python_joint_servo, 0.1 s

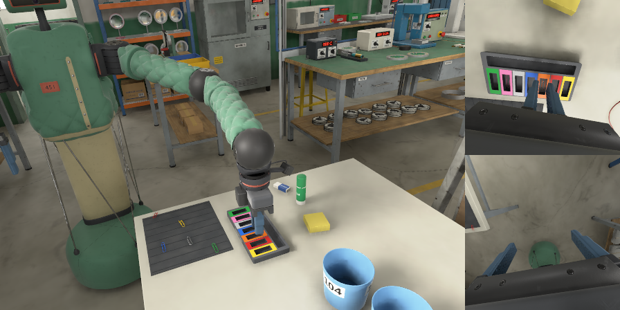R joints 95 39 -84 97 94 -98 58, 816 -156 228, 0 0 -100, 0 -100 0, 110. L joints 83 28 -80 42 81 -89 91, 1067 384 38, 0 0 -100, 98 -22 0, 17. Torso joints 581. Camera 1589 116 539, -82 34 -46, 42 90 -8
right.servo_j([1.658, 0.686, -1.472, 1.694, 1.648, -1.711, 1.015])
right.gripper.move(0.110)
left.servo_j([1.440, 0.490, -1.396, 0.734, 1.408, -1.551, 1.587])
left.gripper.move(0.017)
torso.move(0.581)

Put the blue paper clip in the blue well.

right.servo_j([1.657, 0.687, -1.473, 1.694, 1.647, -1.710, 1.016])
left.servo_j([1.444, 0.520, -1.420, 0.862, 1.428, -1.558, 1.429])
torso.move(0.583)
